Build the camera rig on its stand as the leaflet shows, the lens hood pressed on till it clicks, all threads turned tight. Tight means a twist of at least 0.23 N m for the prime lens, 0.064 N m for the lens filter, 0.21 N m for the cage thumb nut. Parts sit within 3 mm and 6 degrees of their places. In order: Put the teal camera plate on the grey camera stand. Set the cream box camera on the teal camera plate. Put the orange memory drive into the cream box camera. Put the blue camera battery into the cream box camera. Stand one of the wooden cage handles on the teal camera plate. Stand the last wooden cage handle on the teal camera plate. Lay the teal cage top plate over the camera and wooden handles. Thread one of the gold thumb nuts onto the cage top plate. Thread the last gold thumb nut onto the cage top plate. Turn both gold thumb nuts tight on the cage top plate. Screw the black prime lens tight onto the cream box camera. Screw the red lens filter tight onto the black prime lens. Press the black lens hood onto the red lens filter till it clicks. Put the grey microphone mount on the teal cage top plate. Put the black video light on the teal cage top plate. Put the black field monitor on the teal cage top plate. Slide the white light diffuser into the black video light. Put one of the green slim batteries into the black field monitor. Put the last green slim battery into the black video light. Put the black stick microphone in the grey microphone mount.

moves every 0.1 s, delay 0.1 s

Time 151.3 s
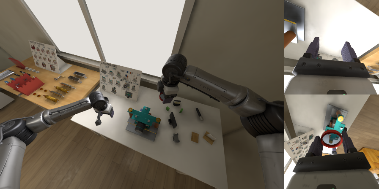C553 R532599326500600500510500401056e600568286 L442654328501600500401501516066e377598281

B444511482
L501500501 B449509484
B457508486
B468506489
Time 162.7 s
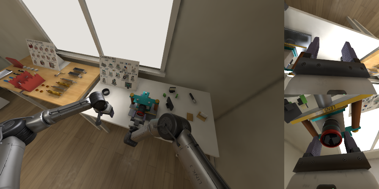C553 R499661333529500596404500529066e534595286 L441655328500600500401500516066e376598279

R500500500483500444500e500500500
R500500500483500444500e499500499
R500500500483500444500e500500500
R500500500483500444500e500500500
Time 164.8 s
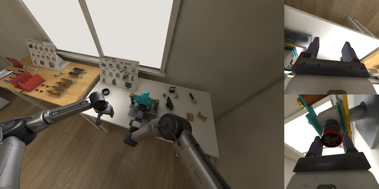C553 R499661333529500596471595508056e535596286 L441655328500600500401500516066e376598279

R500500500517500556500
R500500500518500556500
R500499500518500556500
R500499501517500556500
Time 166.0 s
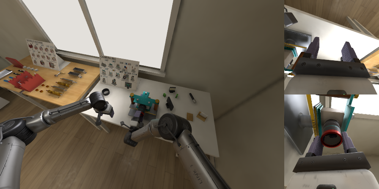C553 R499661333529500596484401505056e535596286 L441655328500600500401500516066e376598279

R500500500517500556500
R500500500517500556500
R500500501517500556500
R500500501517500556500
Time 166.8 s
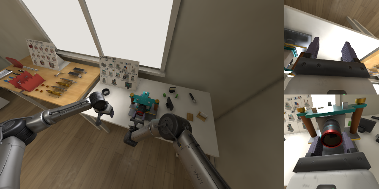C553 R499661333530500595595504470056e535596286 L441655328500600500401500516066e376598279

R500500500504500512500
hold
hold
R500500500500500499510
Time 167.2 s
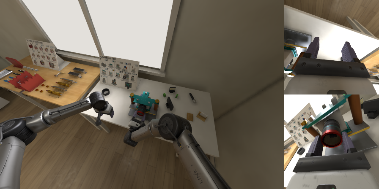C553 R499661333530500595589535472056e535596286 L441655328500600500401500516066e376598279

hold
R500499501500500500500
hold
R500500500
hold
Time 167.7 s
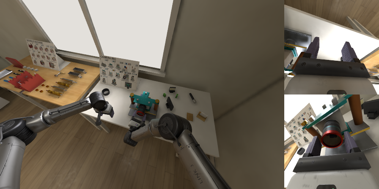C553 R499661333530500595590535472066e535596286 L441655328500600500401500516066e376598279

R500500499499500496500
R500500500493500477500e497498500
R500500500487500457500e498498500
R500500500484500449500e500499500
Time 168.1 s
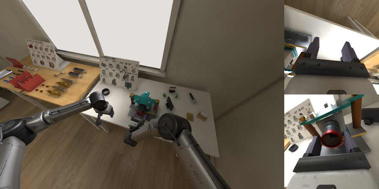C553 R499661333530500595595510470066e535595286 L441655328500600500401500516066e376598279

R500500500483500447500e500500500
R500500500483500446500e500500500
R500500500483500446500e500500500
R500500500483500447500e500500500
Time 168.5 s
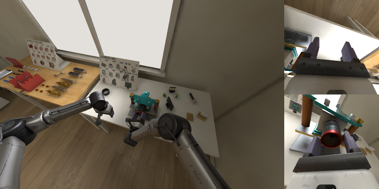C553 R500661333530500595570432478066e534595286 L441655328500600500401500516066e376598279

R500500500483500447500e501500500
R500500500483500446500e501500500
R500500500483499446500e500500501
R500500500483499447500e500500501
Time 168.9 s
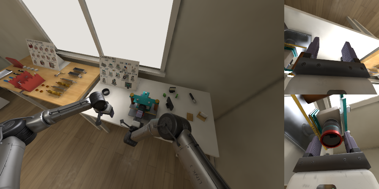C553 R500661333530500595497400501066e534595286 L441655328500600500401500516066e376598279

R500500500483500447500e500500500
R500500500484500446500e500501499
R500500500485500450497e500501500
R500500500490500469500
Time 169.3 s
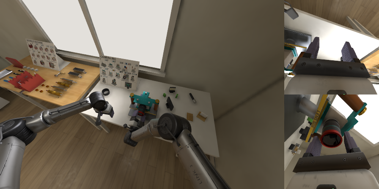C553 R500660333530500596422443524066e534595286 L441655328500600500401500516066e376598279

R500500500496500489496
hold
hold
R500500500500500501497
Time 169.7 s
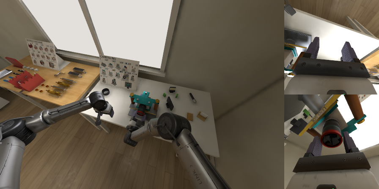C553 R500660333530500596416452526062e534594286 L441654328500600500401500516066e376597279

hold
R500500500500500500497
hold
hold
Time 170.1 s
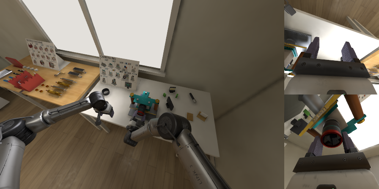C553 R500660333530501596417451526057e534594286 L441654328500600500401500516066e376597279

R500500500502500504500
R500500500507500523500e502502500
R500500500513500543500e501501500
R500500500516500552500e500500500
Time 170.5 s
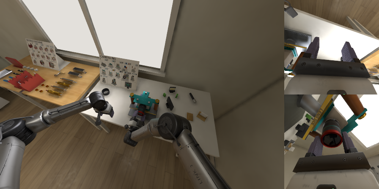C553 R500660333530501596431431522057e534594286 L441654328500600500401500516066e376598279

R500500500517500554500e500500500
R500500500517500554500e500500500
R500500500517501554500e500500500
R500500500517501554500e500500500
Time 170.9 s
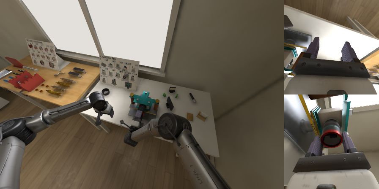C553 R500660333530500596514401496057e535595286 L441654328500600500401500516066e376597279

R499499500517500554500e500500500
R500499500517500555500e500499500
R500500500517500554500e499499500
R500500500517500554500e499500500
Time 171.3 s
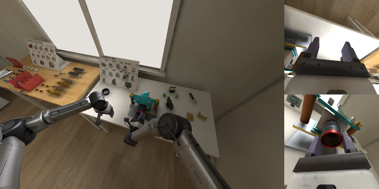C553 R500660333530501596575438477057e535595286 L441654328500600500401500516066e376598279

R500500500516500551497e500500500
R500500500510500532500
R499500500503500511508
R500500500500500502500
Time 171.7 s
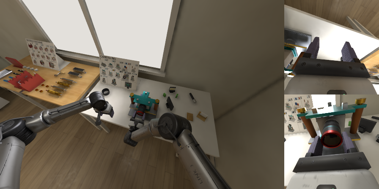C553 R500660333530500596595495470056e535595286 L441654328500600500401500516066e376597279

hold
R500500500500500500508
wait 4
R500500500502500507500e499499500
R500500500504500513500e499499500
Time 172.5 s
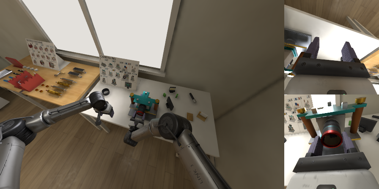C553 R500660333530501596595496470056e535595286 L441654328500600500401500516066e376597279

R500500500504500510500
R500500500502500504508
hold
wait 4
R500500500500500501510
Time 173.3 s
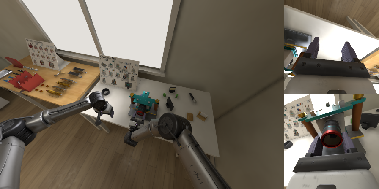C553 R500660333530500596595508471057e535595286 L441654328500600500401500516066e376597279

R500500500500500501509
hold
hold
R498500493499500500500
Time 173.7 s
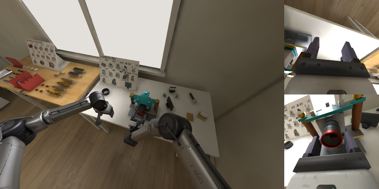C553 R500660333530500596595509471067e535595286 L441654328500600500401500516066e376597279

R494501480498500500500
R493502468494500500500
R495503461487501501500e511500502
R502502465482501502500
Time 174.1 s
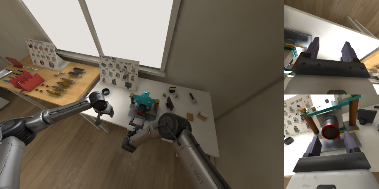C553 R497661323529507595595507470066e535595286 L441654328500600500401500516066e376598279

R511502475482501503500
R521502487482501503500
R530502498479501503500
R537502507475501504500
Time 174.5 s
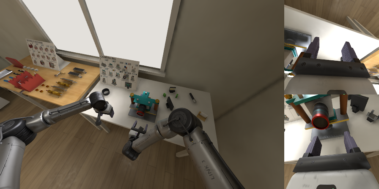C553 R503662313530535589595502468066e545592289 L441655328500600500401500516066e376598279

R541502515472501505500
R542502519471500506500e558468500
R541502520471499508500
R539501520471498509500
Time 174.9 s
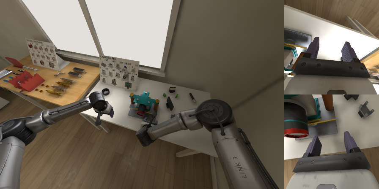C553 R521663320526570566595495468066e569580291 L441654328501600500401500516066e376597279

R540500519471497509500e554489485
R539500519471496509500e546497484
R539501519471496510500 Le500502499
R537499519474496510500
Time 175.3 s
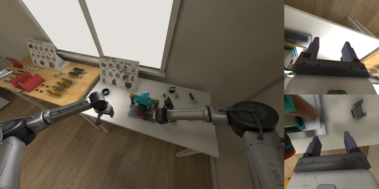C553 R541664329511596525597496475066e595574284 L441655328501600500401501516066e376598279

R536497518478496509500
R532498515484496507500
R526499513491497504500
R517500509496499501500
